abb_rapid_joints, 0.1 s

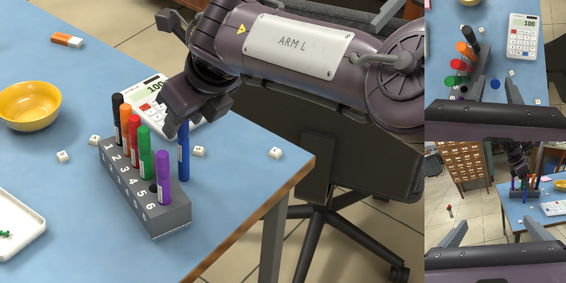R joints 40 53 -85 87 -16 34 -145, 430 -78 204, 11 92 -38, 99 -14 -4, 110. L joints 35 25 -47 56 -35 -37 -117, 631 199 115, 42 -6 -91, -14 -99 0, 37. Torso joints 945. Camera 131 754 752, 46 -58 -67, -77 -63 1
T_ROB_R: MoveAbsJ [39.5,52.7,-84.5,86.6,-16.4,34.0,-144.9], vmax, fine, tool0;
T_ROB_R: g_MoveTo 110.0;
T_ROB_L: MoveAbsJ [35.5,24.5,-46.6,56.5,-34.5,-37.3,-116.9], vmax, fine, tool0;
T_ROB_L: g_MoveTo 37.0;
Set_torso [944.6];

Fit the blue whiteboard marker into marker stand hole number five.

T_ROB_L: MoveAbsJ [35.5,24.6,-46.6,56.5,-34.5,-37.3,-116.9], vmax, fine, tool0;
T_ROB_L: g_MoveTo 0.0;
